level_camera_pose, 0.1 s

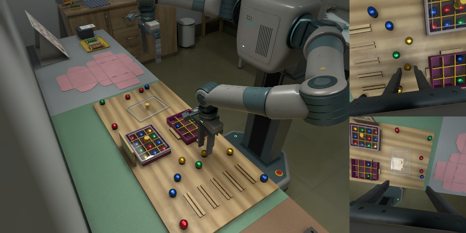R -127 525 1089, 0 100 0, -53 0 85, 128. L 100 730 673, 0 100 0, -53 0 85, 42. Base. Camera 791, -2 64 77, 100 3 0
R468631522500600500447500585128 L525683418500600500447500585042 B500500500

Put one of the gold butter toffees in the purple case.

L525685418
